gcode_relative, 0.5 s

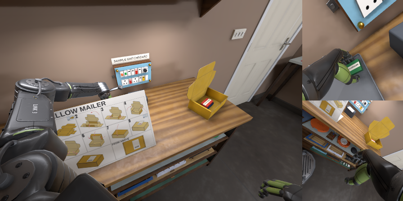R 330 -236 132, 1 1 -100, 64 77 2, 63, tips 15 8 125, 21 86 125, 4 86 125, -13 86 121, -27 88 109. L 485 633 24, 0 0 -100, -57 -82 0, 53, tips 15 -13 125, 21 -81 125, 4 -82 125, -13 -83 122, -27 -85 109. Base. Head 31 40. Camera 94 45 591, 65 40 -64, 52 -85 0

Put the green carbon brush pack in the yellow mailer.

T1 G91 G1 X0.0 Y0.0 Z0.0 A0.0 B0.0 C0.0 S62.8
T2 G91 G1 X-1.2 Y-0.7 Z-0.9 A0.0 B0.0 C0.0 S55.6
